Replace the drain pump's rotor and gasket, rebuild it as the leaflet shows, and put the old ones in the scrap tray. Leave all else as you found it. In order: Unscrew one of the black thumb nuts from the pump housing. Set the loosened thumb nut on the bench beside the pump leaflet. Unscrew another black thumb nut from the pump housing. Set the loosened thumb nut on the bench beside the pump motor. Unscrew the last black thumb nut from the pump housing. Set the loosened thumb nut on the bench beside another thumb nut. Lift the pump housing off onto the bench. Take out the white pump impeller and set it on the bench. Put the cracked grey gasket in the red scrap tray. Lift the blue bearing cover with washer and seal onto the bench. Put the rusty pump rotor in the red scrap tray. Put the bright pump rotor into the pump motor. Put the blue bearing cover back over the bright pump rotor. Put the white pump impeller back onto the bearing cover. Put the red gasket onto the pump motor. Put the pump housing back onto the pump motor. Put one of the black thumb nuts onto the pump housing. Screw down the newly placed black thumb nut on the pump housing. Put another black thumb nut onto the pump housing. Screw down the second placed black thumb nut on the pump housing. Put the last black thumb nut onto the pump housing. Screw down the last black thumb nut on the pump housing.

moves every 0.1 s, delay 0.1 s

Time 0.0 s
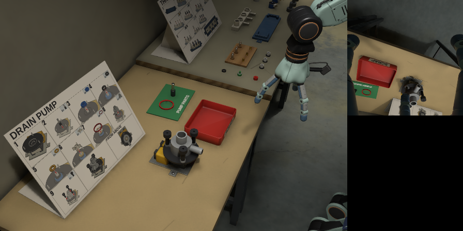C540 R584682480500600500444500417142t500418647i571541647m429541647e662580484

hold
B504502500
B514506500
B527511500
B540517500
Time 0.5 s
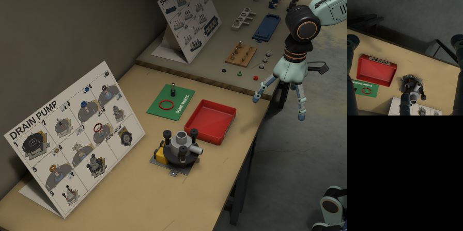C540 R581681481500600500444500417142t500418647i571541647m429541647e660580484

B549521500
B554523500
B555523500
B552522501
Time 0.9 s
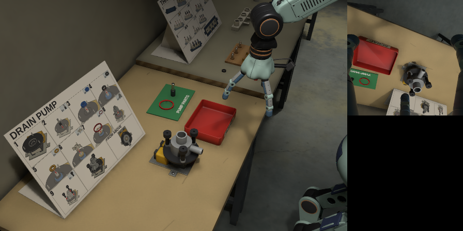C540 R557682485500600500444500417142t500418647i571541647m429541647e638580488

B545519501
B535515500
B523510500
B510504500
